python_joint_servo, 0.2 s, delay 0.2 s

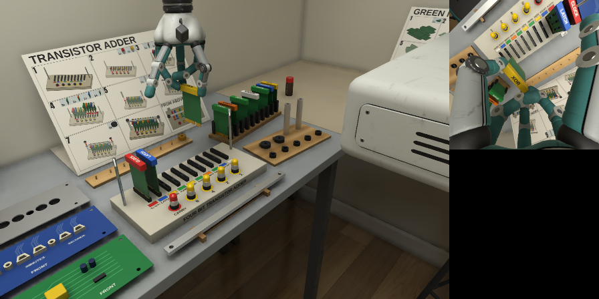R joints -6 37 98 6 48 -1, 604 81 200, -5 7 -100, 100 5 -5, 38, tips 0 -57 147, 111 -36 130, 6 11 143, -6 11 143, 16 5 117. Torso joints 783. Base. Camera 29 491 441, 64 -58 -50, -69 -72 -4
arm.servo_j([-0.109, 0.644, 1.707, 0.109, 0.835, -0.009])
arm.gripper.move(0.038)
arm.move_thumb(0.000, -0.057, 0.147)
arm.move_index(0.111, -0.036, 0.130)
arm.move_middle(0.006, 0.011, 0.143)
arm.move_ring(-0.006, 0.011, 0.143)
arm.move_little(0.016, 0.005, 0.117)
torso.move(0.783)
base.move(0.000, 0.000, 0.000)

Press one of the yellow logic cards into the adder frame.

arm.servo_j([-0.283, 0.675, 1.712, 0.137, 0.803, 0.163])
arm.gripper.move(0.023)
arm.move_thumb(0.000, -0.023, 0.139)
arm.move_index(0.112, -0.036, 0.129)
arm.move_middle(-0.005, -0.006, 0.128)
arm.move_ring(0.004, -0.006, 0.130)
arm.move_little(0.016, 0.005, 0.116)
